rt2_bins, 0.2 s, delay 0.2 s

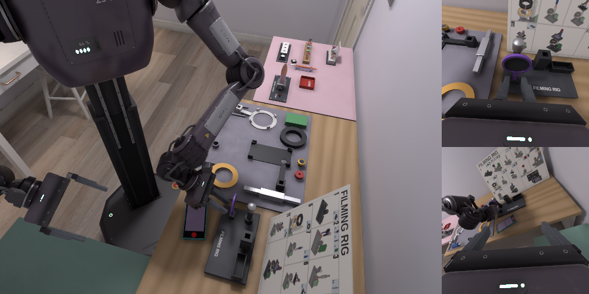R 381 -165 217, 50 71 -50, 60 -70 -39, 110. L 452 166 71, 55 53 -64, 70 -72 1, 24. Base. Camera 807 -78 833, -56 35 -75, 50 86 3

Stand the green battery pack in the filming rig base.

0 128 128 128 128 128 128 0 110 162 134 118 140 128 200 128 128 128
